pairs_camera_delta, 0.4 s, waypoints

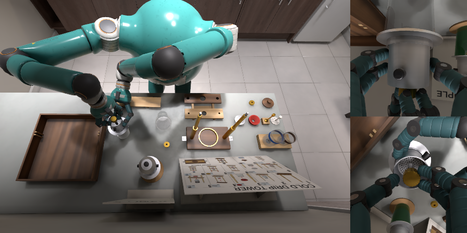R -258 11 691, -3 41 91, 64 -69 34, 25, tips 0 -22 145, 12 21 147, -12 21 146. L -256 23 738, -20 97 10, 97 21 -8, 52, tips 0 35 145, 12 -34 146, -12 -33 146. Base. Camera 812, 2 -41 -91

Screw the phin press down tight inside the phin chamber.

R: position x=+1 y=+0 z=+0 rotation rx=+0.7 ry=-6.2 rz=-14.2 grip=-9 thumb thumb_x=+0 thumb_y=+7 thumb_z=-1 index index_x=+0 index_y=-6 index_z=-1 middle middle_x=+0 middle_y=-5 middle_z=+0 | L: position x=+0 y=+0 z=+0 grip=-15 thumb thumb_x=+0 thumb_y=-13 thumb_z=-3 index index_x=+0 index_y=+12 index_z=-2 middle middle_x=+0 middle_y=+11 middle_z=-2
